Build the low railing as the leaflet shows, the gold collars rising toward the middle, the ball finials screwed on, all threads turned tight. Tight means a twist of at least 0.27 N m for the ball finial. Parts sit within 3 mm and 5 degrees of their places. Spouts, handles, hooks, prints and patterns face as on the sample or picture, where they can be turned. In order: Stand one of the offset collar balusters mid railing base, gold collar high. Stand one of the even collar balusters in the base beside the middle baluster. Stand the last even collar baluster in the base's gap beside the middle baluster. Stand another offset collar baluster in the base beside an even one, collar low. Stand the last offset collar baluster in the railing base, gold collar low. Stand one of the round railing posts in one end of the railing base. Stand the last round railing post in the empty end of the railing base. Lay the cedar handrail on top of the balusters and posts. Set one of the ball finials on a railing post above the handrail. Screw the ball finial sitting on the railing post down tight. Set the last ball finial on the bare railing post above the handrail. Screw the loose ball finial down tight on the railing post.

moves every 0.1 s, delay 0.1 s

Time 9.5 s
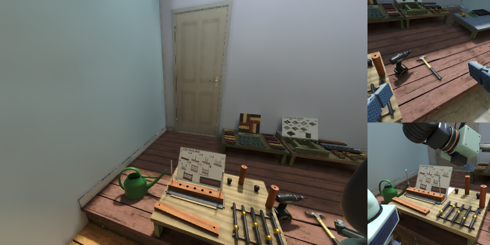C520 R643602305567551553573465441138e533506253

hold
B505501500
B517503500
B533506500
B546508500
B552509500
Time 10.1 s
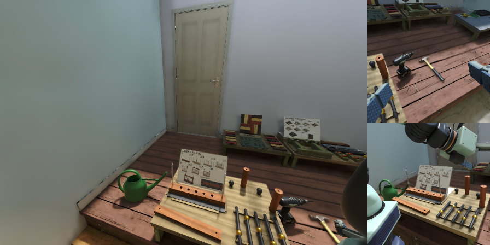C520 R643602305567551554573466441138e534506251

B550508501
B541507501
B528505500
B512502500
hold
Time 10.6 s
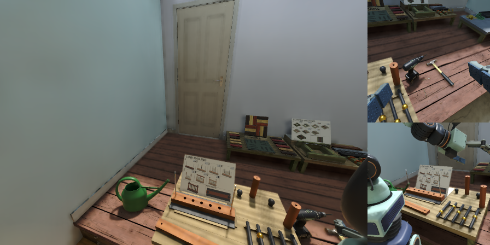C520 R643602305567552553573465441138e533506251

hold
hold
hold
hold
hold
hold
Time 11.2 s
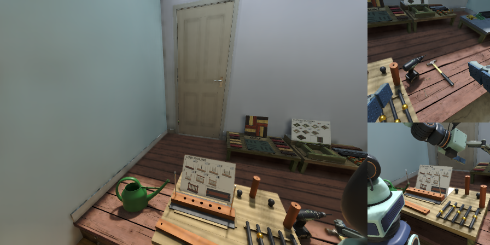C520 R643602305567551553573465441138e533506253

hold
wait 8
R499509503499499502460
R499519507497498504460
R499532513495497507460
R498541516494496510460
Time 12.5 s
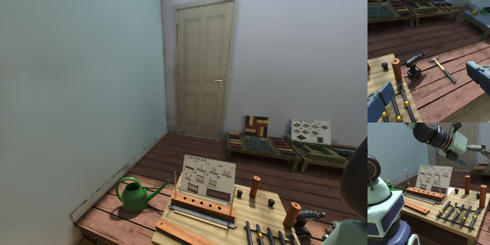C520 R643607307564556553576467444127e536506255

R497547518493496511460
R497548518493496511460
R496548518493496511460
R495548517493496511460
R494549517493496511460
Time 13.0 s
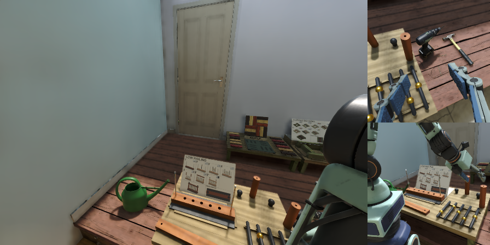C520 R641633316546574549586477454070e554510274

R494549517493496510472
R493548516493496509500
R493548516493497509500
R493548517494497509500
R493549517494497508500
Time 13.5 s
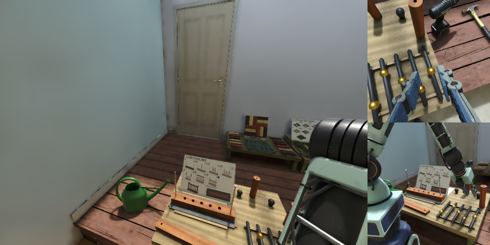C520 R637659325528587541592488462036e571522292

R493548516494497508500
R493546515494496508500
R495541512495497507500
R496535509496498505500
R498525505498498503500
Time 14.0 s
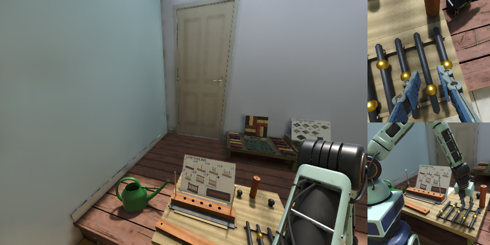C520 R634685333512594533595499468036e583540307

R499515502499499502500
R500507500
hold
R500500500500500500500
hold
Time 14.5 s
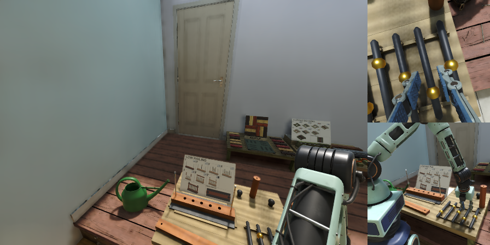C520 R633690334509594531595501470036e586546310

hold
R499509499
R498519499
R498526500
R499527501
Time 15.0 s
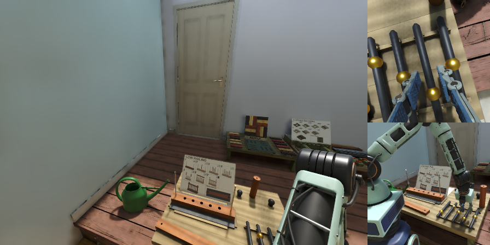C520 R633696334509594531595501470036e588549311

R500523500499500500500
R500516500
R499508500
hold
R500500500
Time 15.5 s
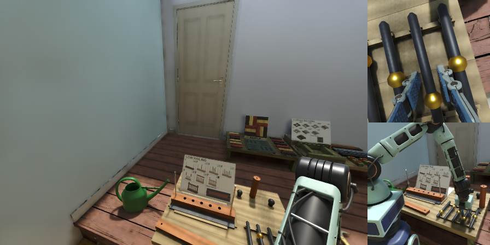C520 R633705334509595531595501470036e592557313

R500500500500500500464
hold
hold
hold
hold
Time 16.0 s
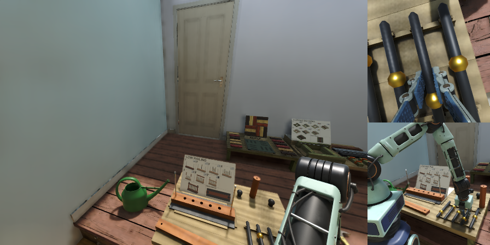C520 R632705334509595531595501470017e593558313

hold
R501498500
R501490500
R501480500500499499500
R497474503498495496500
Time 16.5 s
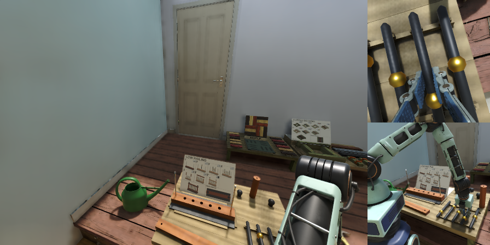C520 R633702334509595531595500470017e592556313

R493473508496491492500
R490472515495488489500
R487472518495487488500
R486472521494487488500
R485471523494487488500
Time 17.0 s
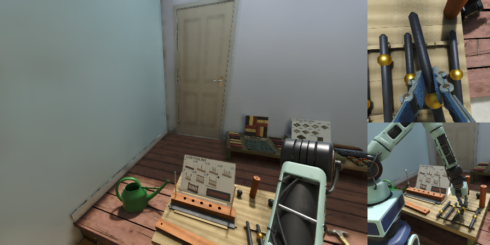C520 R628687341520594526598482490017e579543314

R484472524495487488500
R484471526495487487500
R483472526494487488500
R483471528494487488500
R484471527495487488500
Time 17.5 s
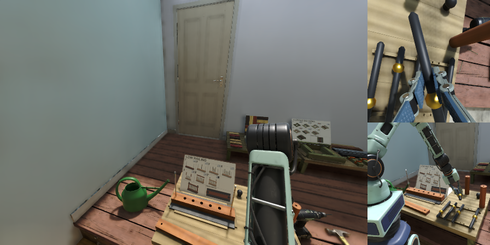C520 R620672354536591523590460516017e556534319

R483471527495487488500
R483471527495487487500
R483473526495487487500
R482474526495487488500
R482474527494486488500
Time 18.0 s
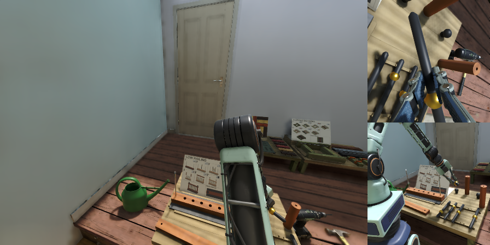C520 R610657368550583525572444542017e535529319

R482476524494487488500e478496494
R480476525495486488500e474498495
R479478524495487488500e476499495
R479480522494487488500e480499495
R479483521494487488500e481500496
